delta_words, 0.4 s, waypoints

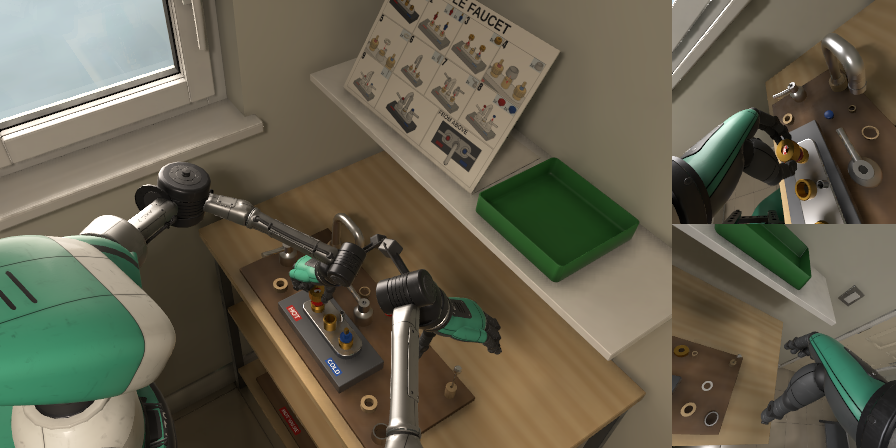R 200 909 597, 0 100 0, 95 0 31, 96, tips 15 -12 123, 21 106 124, 4 106 125, -13 107 122, -28 104 102. L -21 1120 863, 1 100 0, 65 0 -76, 30, tips 14 -23 124, 24 -68 125, 6 -68 125, -10 -43 56, -22 -42 51. Base. Camera 1237, 1 73 69, 100 -2 0

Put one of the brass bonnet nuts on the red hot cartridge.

R right 0 L left 1 down 10 tipaway 0 close 15t501485496i499508498m500508497r500500500l501501501 B500500500
